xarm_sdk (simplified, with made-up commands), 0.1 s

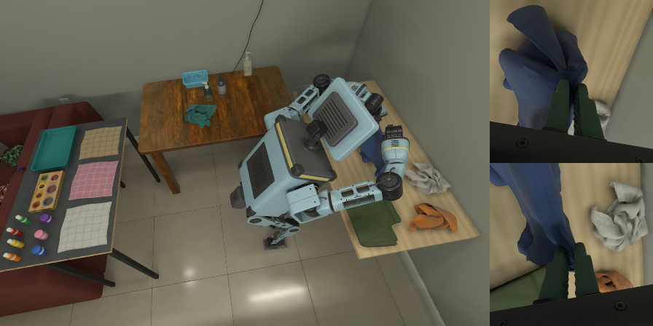R 622 -18 1039, 43 1 -90, 90 -1 43, 9. L 624 200 1039, 43 1 -90, 90 -1 43, 7. Base. Camera -277 -695 2207, 6 55 -83, 98 -17 -4
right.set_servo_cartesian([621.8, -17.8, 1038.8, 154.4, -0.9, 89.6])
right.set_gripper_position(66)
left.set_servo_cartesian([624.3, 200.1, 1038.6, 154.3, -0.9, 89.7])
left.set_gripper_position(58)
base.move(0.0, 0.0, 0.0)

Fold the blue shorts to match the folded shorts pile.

right.set_servo_cartesian([608.2, -13.5, 1024.9, 155.1, -1.0, 89.6])
right.set_gripper_position(39)
left.set_servo_cartesian([610.7, 204.4, 1023.7, 155.2, -0.9, 89.7])
left.set_gripper_position(43)
base.move(-0.1, 0.0, 0.0)
